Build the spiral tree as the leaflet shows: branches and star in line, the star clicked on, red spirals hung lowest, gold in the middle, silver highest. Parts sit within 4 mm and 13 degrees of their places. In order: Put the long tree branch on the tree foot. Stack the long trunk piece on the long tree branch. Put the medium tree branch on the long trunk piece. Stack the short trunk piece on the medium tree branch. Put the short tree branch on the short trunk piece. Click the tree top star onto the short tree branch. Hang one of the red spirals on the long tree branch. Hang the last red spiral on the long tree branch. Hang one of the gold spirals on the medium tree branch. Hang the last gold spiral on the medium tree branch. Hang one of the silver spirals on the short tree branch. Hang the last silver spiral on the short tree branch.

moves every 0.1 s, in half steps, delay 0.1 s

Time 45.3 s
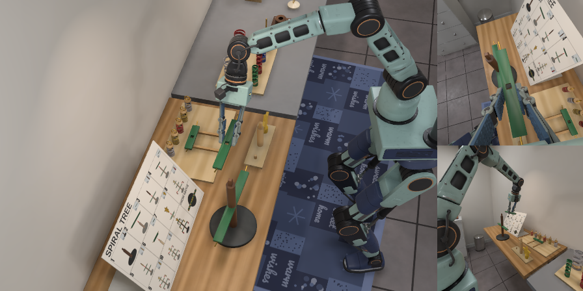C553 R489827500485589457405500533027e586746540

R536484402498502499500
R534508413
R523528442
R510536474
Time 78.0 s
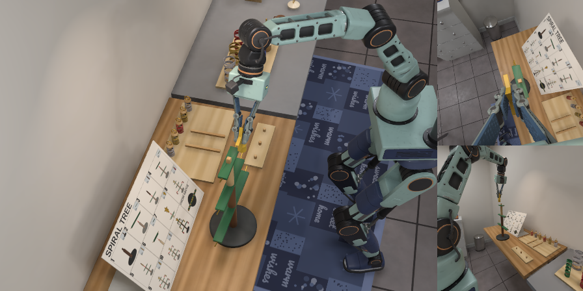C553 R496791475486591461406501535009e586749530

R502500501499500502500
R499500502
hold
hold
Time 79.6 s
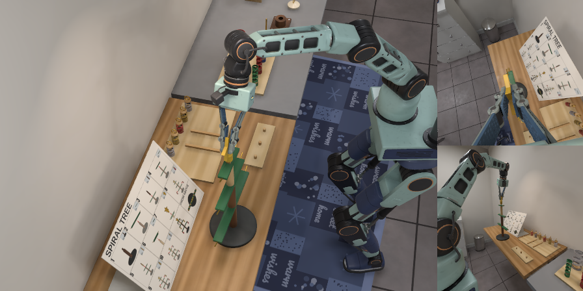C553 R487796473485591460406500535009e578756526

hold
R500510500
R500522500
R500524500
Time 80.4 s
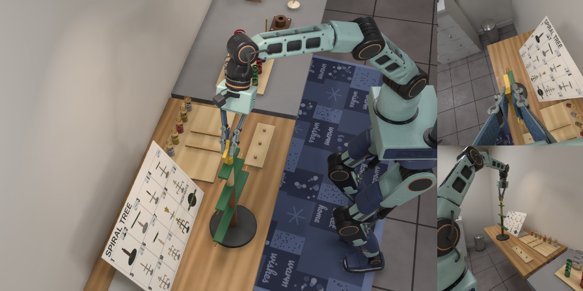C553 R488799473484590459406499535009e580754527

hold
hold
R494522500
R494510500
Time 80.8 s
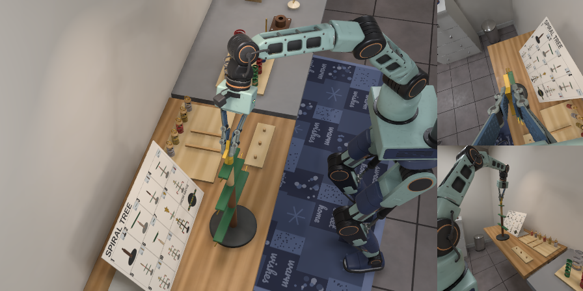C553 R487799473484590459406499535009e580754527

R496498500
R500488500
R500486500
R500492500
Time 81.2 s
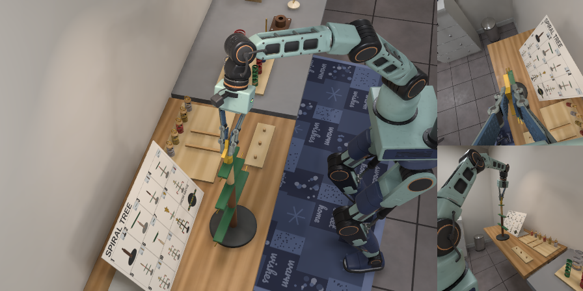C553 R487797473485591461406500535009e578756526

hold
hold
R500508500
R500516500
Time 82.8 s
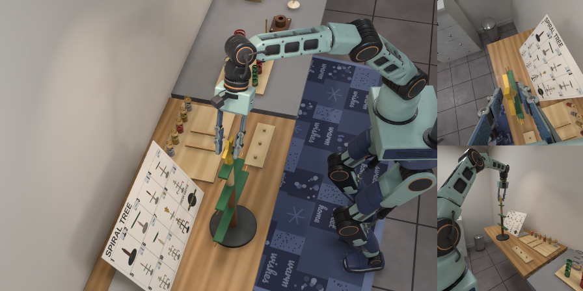C553 R487799473485591460406500535037e579755526

R503484508
R505468515
R506456522
R506454528500502500500
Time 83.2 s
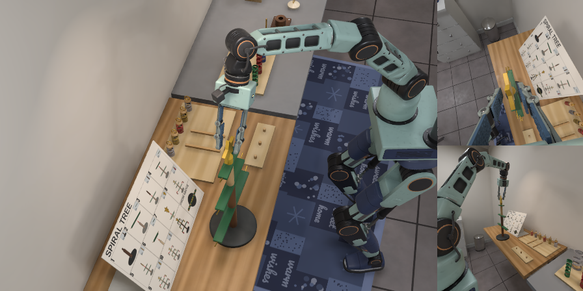C553 R488793476485591460406500535037e579755528

R501458552497512501500
R492470576493522502500
R483500592490534505500
R473532597488546508500
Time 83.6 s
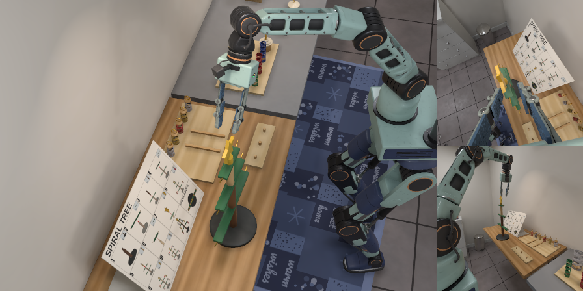C553 R486787491477588459413500550037e586748534

R470552593487550510500
R467562588489550511500
R466570586491552512500
R467574584490552513500
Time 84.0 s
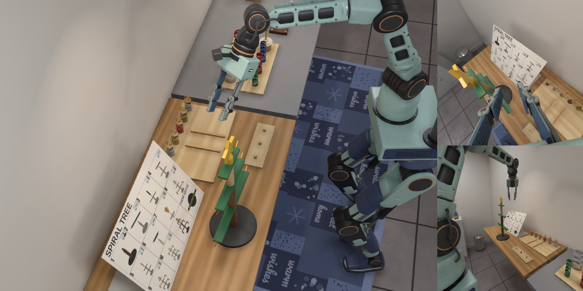C553 R479801511455582464439500579037e599741541

R467576579492552514500
R465580579494552515500
R466584575496552516500
R468584571498552516500
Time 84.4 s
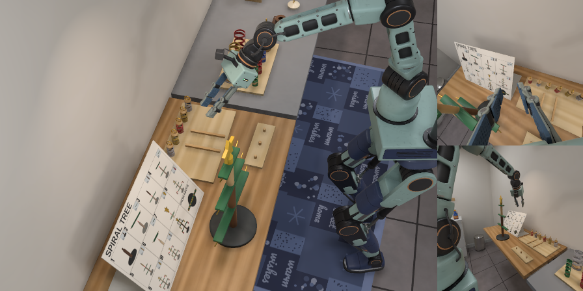C553 R472818528435574481473501596037e601740541

R468586569500554517500e473520449
R466588570500552517500e460530433
R467588567502548516500e447542432
R468590569503544514500
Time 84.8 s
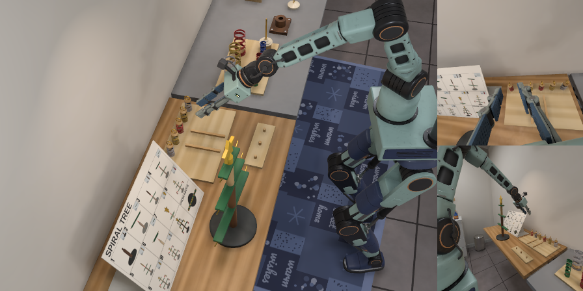C553 R465837544425565509511500599037e593746530

R470592561503530510500
R472594560502516505500
R471596562
R471598557
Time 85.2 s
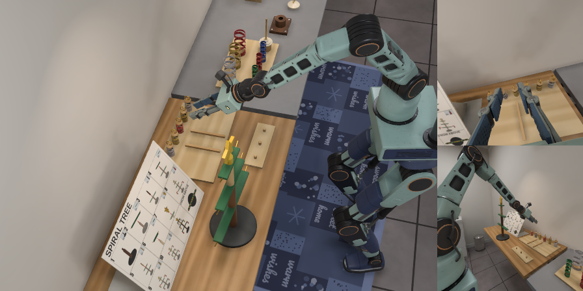C553 R459857558424561521526500596037e576755533

R472600549e421546585
R474602545e426554589
R477598542e434558579
R482588529
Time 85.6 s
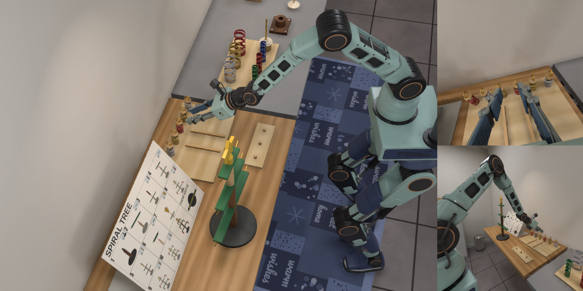C553 R454879569424562521526499596037e561766550

R490572515
R495552507
R499528504
hold
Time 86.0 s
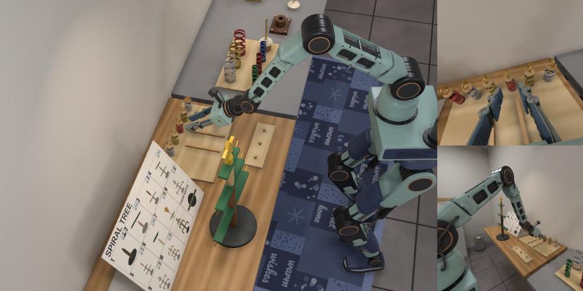C553 R452890571424561521526500597037e554774555

hold
hold
R484512502
R469526507
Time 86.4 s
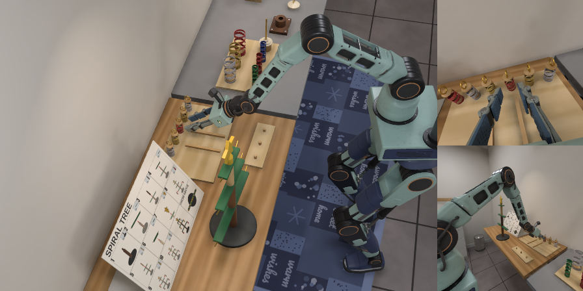C553 R451891572424561520525500597037e553775555

R461536511
R459534512
R464528509
R476520508
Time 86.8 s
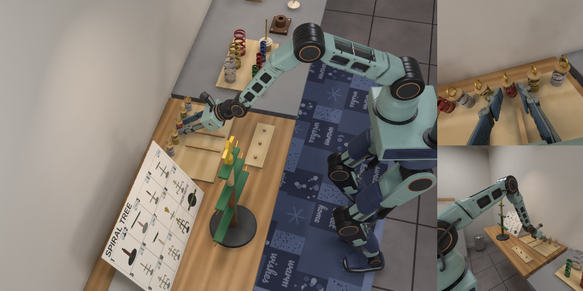C553 R443899574424562520526500597037e548785556

R488510504
hold
hold
R502500501500502500500
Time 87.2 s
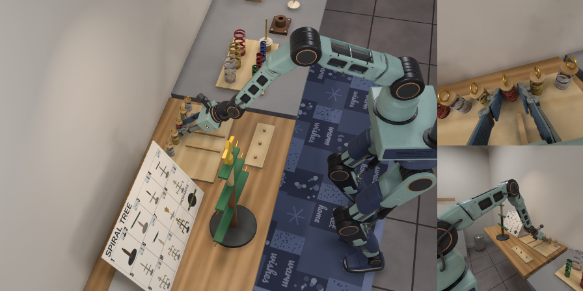C553 R441900574424562520525500597037e547787556

R500500500
hold
R500500500500500500486
hold
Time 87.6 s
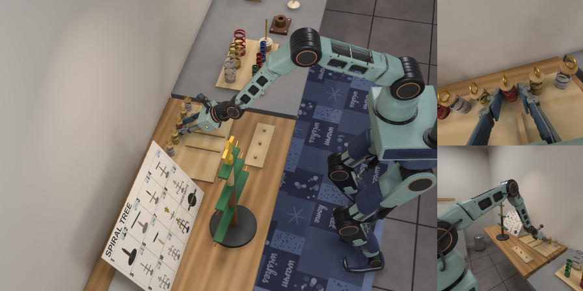C553 R441900574424562521526500596037e547787555

hold
hold
hold
R500500500500500500494
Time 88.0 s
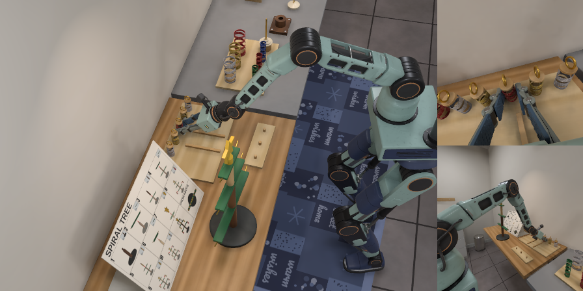C553 R441900574424562521526500596027e547787555

hold
hold
R500482500
R501466498
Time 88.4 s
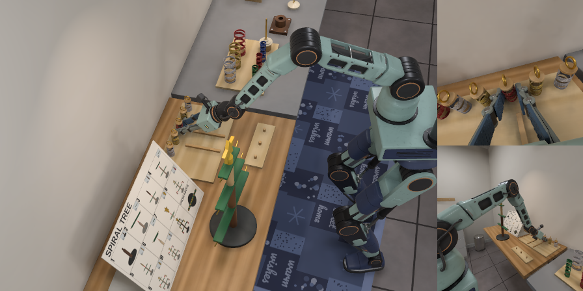C553 R441899574424562521526500597027e548786555

R507454494
R516452487
R540450470
R563450454500502500500
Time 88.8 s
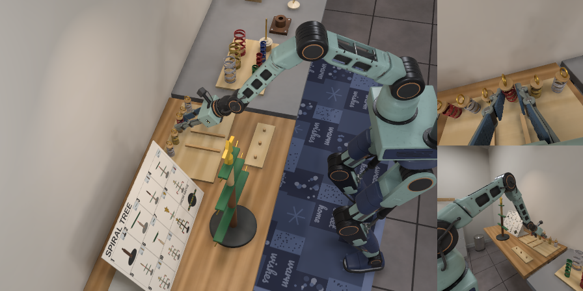C553 R446888571424562521526500597027e553776553

R577458440
R584466434501504498500
R587474433
R588478429500504500500
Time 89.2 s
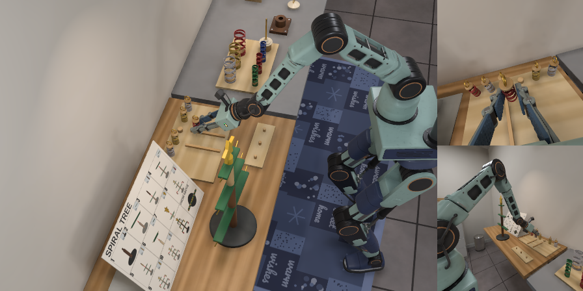C553 R464880557424562522528500596027e564763543

R588484429500504500500
R589488427501504498500
R590490424501504498500
R589492426501504498500
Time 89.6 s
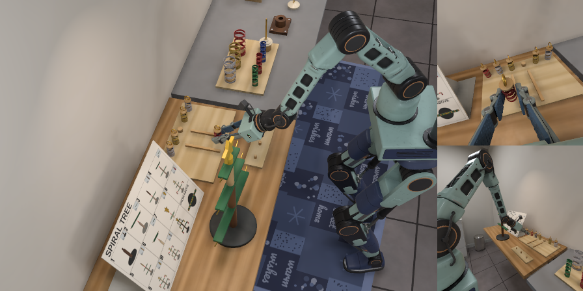C553 R483876541425562523530500595027e575755534

R588496425501504498500
R586498424498504499500
R583502421498504499500
R574508422501504498500
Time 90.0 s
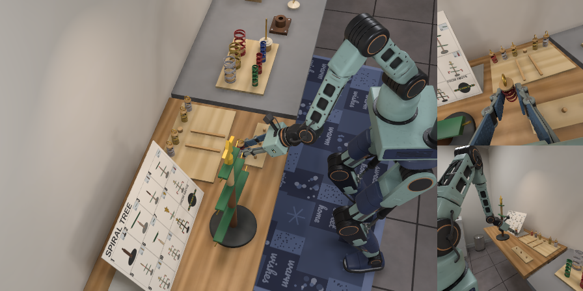C553 R502875524426562525532501595027e584752526

R545522430
R510534446500502500500
R482534474
R468522498
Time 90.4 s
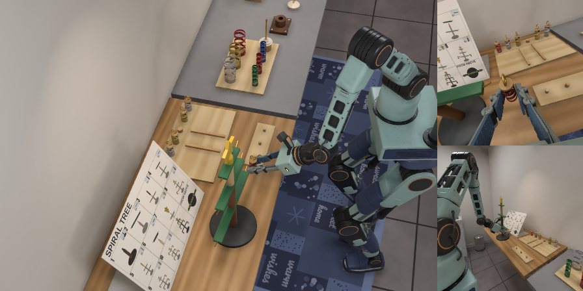C553 R506881513426562527534500594027e583757518

R476510506
hold
hold
hold
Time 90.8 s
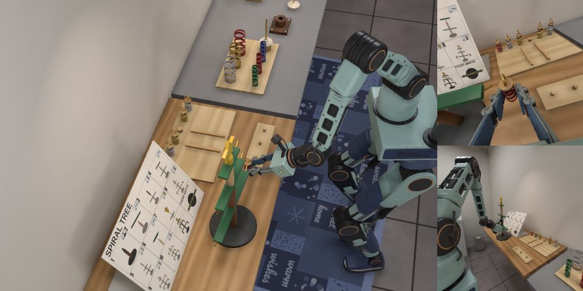C553 R503882514426562526534501594027e581758518

hold
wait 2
R498500488501502498500
R499502476501504498500
R498504473
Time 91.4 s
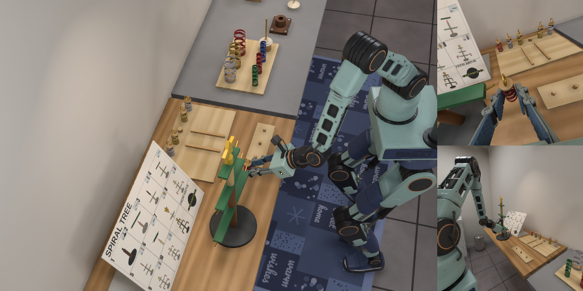C553 R503883511427563527535500594027e581759517

R495502479
R495506485
R494508487
R494508489
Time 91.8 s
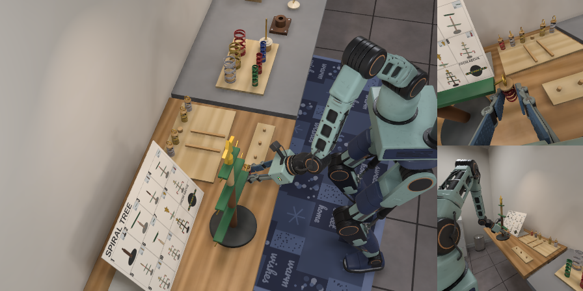C553 R502884507427563528535500594027e580761515

R496506488
R497504490
R497504492
hold
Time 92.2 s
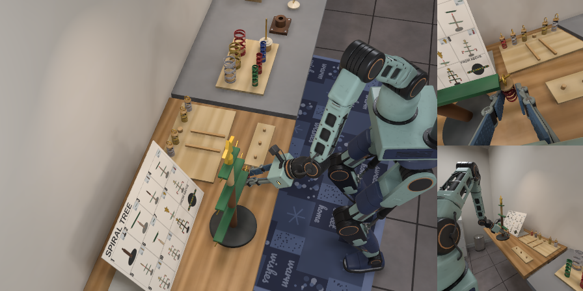C553 R501885505427563528536500593027e579762513

hold
hold
R500500500500500500510
hold
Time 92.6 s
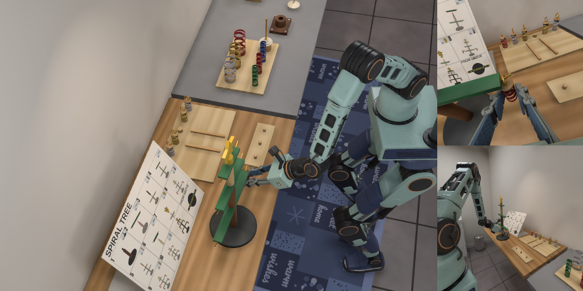C553 R501885505427563528535500594028e579762513

hold
hold
hold
R500500500500500500493
hold
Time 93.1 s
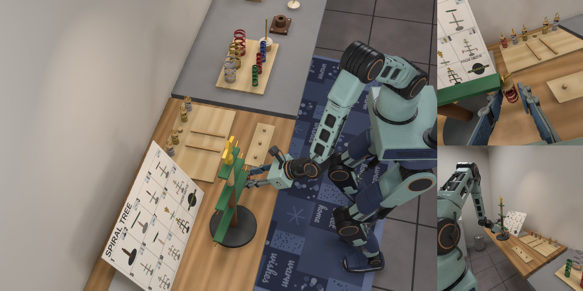C553 R501885505427563528535500594037e579762513

hold
hold
R500500500500500500508
hold
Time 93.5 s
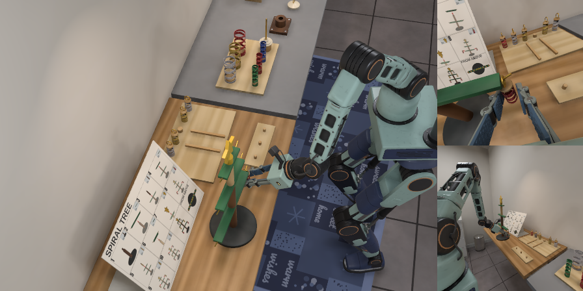C553 R501885505427563528535500594030e579762513

hold
hold
R503498499
R513492494
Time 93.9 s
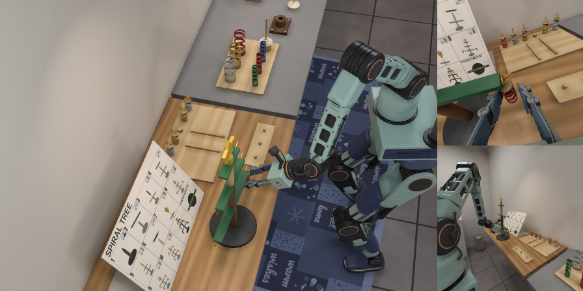C553 R501885505427563528535500593038e579762513

R525484491
R535478488
R540476486
R546476488
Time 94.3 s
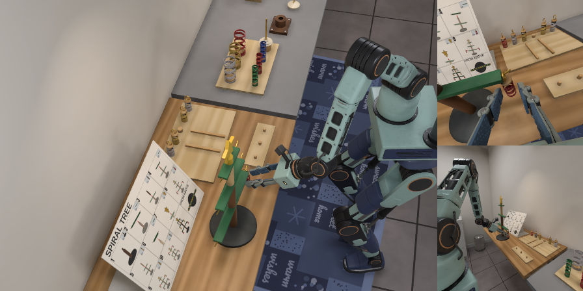C553 R508881502427563527535500594038e584758514

R550474494
R557460503501496503500
R552444514502492505500
R501440530503490508500
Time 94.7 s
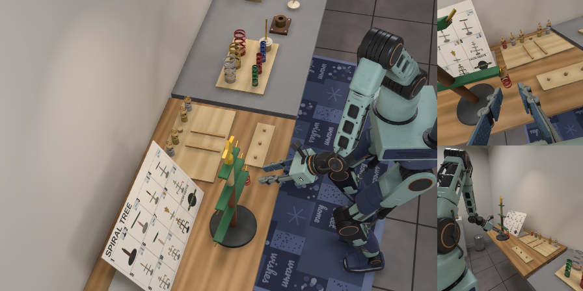C553 R520872503425561525532500595038e593750518

R441448541503488508500
R404464546503488508500
R397476543502488507500
R397486539502488507500
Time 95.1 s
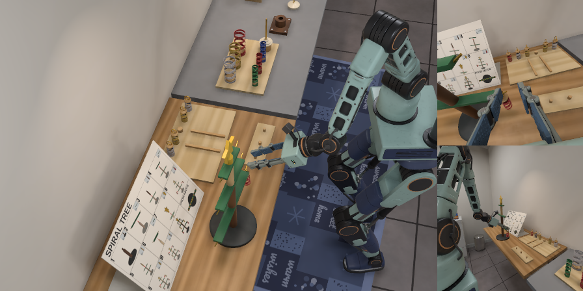C553 R503863512419556519523500597038e592747526

R394492540503488510500
R390500539503488510500
R394506536501488509500
R395514536501488509500
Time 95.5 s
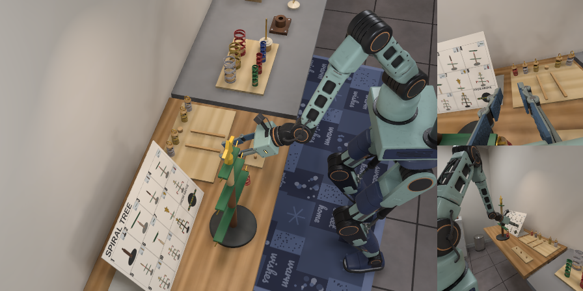C553 R480863520415551513515499599038e581752530

R395524538499488508500
R397536537500492506500
R403546535
R410560531499498502500
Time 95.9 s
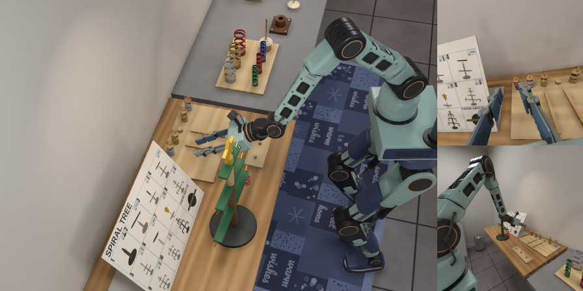C553 R457870528412547509510499600038e566764534

R423574528
R443584520
R463584511
R481570503
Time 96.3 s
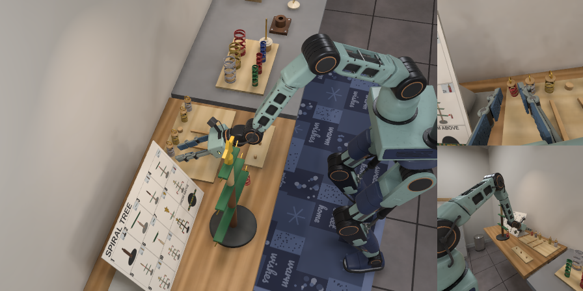C553 R444887533412547508509500600038e553780537

R493552502
R498526499
R500508500
hold
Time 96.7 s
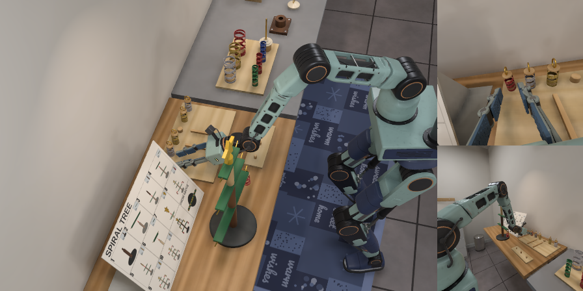C553 R443894533412547508509500600038e550786537

hold
R482508502
R464516503
R453524505
R455526506
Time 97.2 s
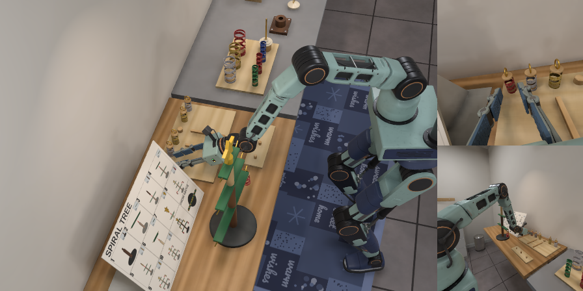C553 R438896533412547508509500600038e547791537

R462522504
R471516504
R485508500
R496502500
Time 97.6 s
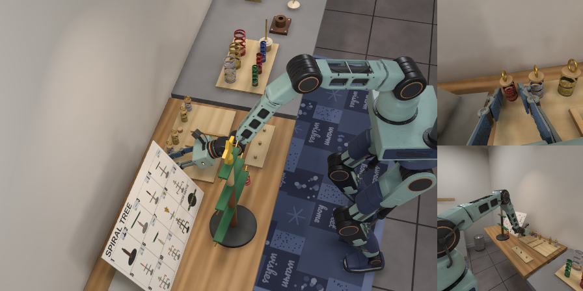C553 R430900534412547508509500600038e545798537

hold
hold
R500500500500500500485
hold
hold
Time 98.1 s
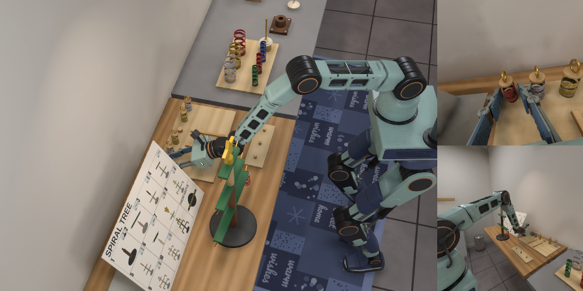C553 R430900534412547508509500600036e545798537

hold
hold
hold
R500500500500500500495
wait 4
R500484500e506486496
R502466501e510472495
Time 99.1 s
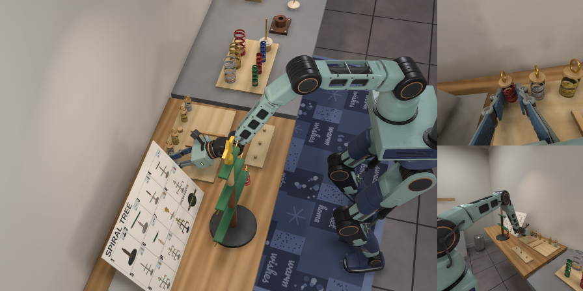C553 R430900534412547508509500600027e545797537

R513456501e516458498
R525454501e520450499
R543440500e530432499
R563428499500502500500
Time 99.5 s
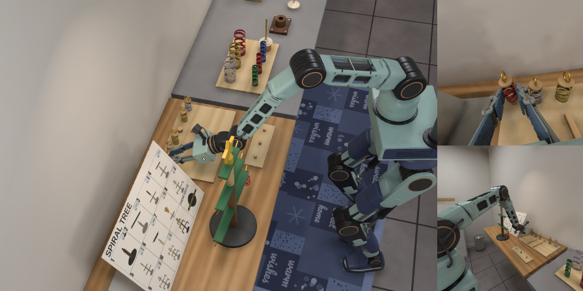C553 R434890534412547508509500600027e550785537

R579426497
R588430494
R592440489
R597448482
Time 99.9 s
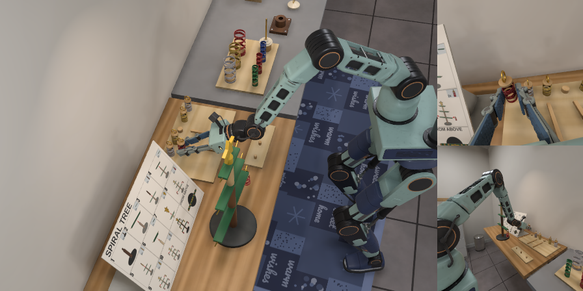C553 R452874533412547508509500600027e563766537

R599458477
R603464472500502500500
R604468466
R604472459501504503500
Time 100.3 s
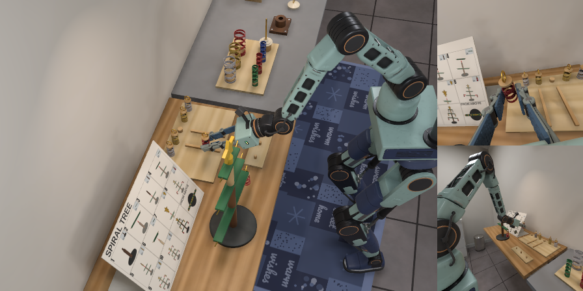C553 R475865528412547508510501600027e577753535

R599476451501506503500
R594480442500508500500
R589484432500512500500
R579488419500512500500
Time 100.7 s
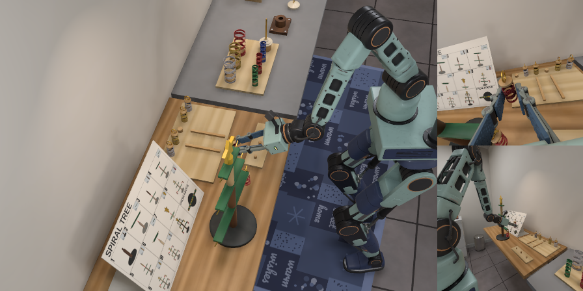C553 R496859517412546512514501599027e589748529

R567494406502512501500
R551498398500510500500
R532506390501506498500
R517514391
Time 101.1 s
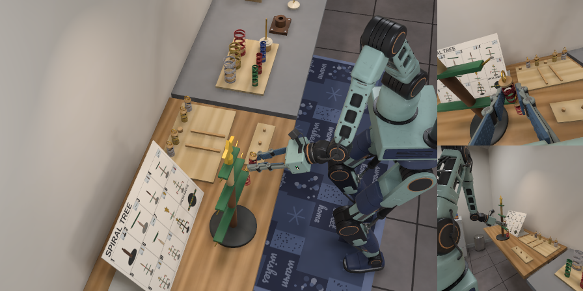C553 R509858496413545519522501598027e592751518

R503520387
R495522388498498499500
R486524389498496499500
R480526391498496499500
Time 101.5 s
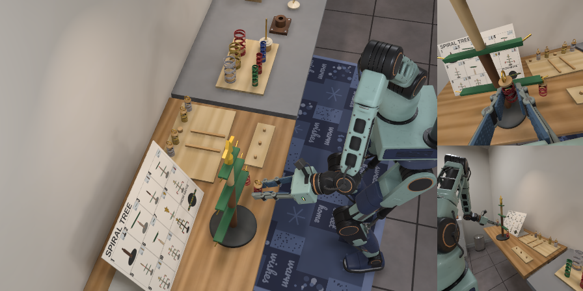C553 R509862471414546520523500597027e588762505

R475530394
R470532396498498499500
R460536400498498499500
R445538410498498499500
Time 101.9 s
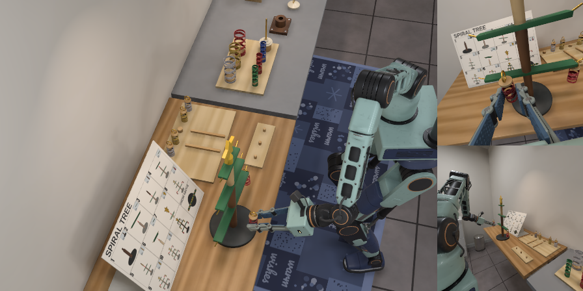C553 R503869448414547520523500597027e584778492

R429540425
R416542441497496501500
R408538460497492501500
R413532476497490501500
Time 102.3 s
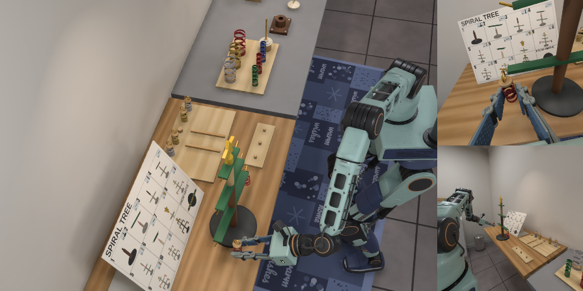C553 R487878432415548520523500597027e577800485

R431520490
R448514497497494501500
R472506500
hold
